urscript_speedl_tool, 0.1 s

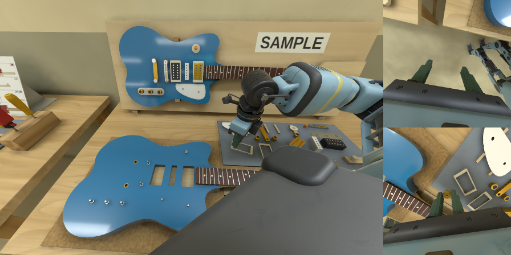R 165 363 291, 0 100 0, 66 0 75, 19. L -464 272 -92, 0 100 -1, 100 0 -8, 70. Base. Head -32 45. Camera 1303, 0 71 71, 100 0 0

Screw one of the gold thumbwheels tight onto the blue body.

speedl(in_tool([0.163, -0.196, 0.001, 0.01, 0.00, -0.80]), a=5) # right
rq_move(232) # right
speedl(in_tool([0.000, 0.000, 0.000, 0.00, 0.00, 0.00]), a=5) # left
rq_move(95) # left
set_base([0.000, 0.000, 0.00])
set_head([0.00, 0.00])
